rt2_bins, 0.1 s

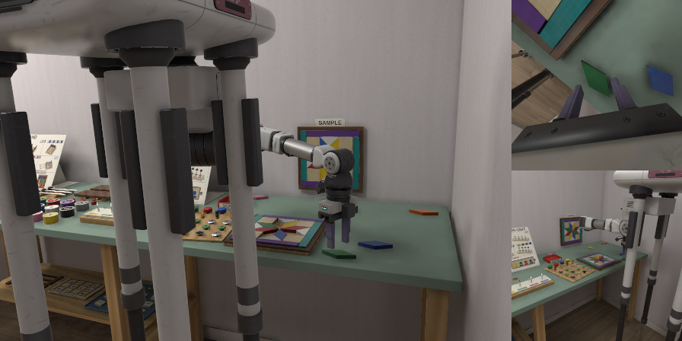R 443 -289 45, -1 0 -100, 87 -49 -1, 50. Base. Camera -609 -487 479, 90 37 -21, 37 -93 -4

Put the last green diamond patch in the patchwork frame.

0 128 128 123 128 128 128 138 128 128 128
